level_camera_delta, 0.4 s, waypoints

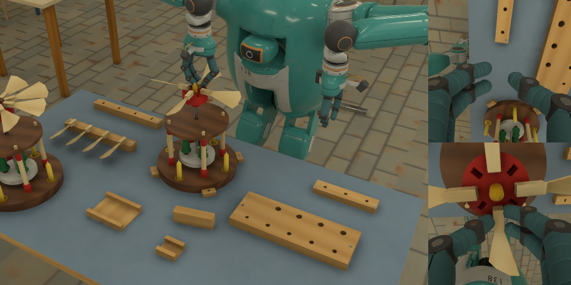R -38 661 1196, -1 100 9, -89 -5 45, 8, tips 0 -14 145, 12 11 146, -12 12 146. L 293 690 1051, 3 100 8, -44 9 -89, 18, tips 0 18 145, 12 -17 146, -12 -16 146. Base. Camera 1709, 0 59 81, 100 0 0

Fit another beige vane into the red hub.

R500500500500500500505t500496500i500504500m500503500 L500500500500500500499t500500500i500500500m500500500
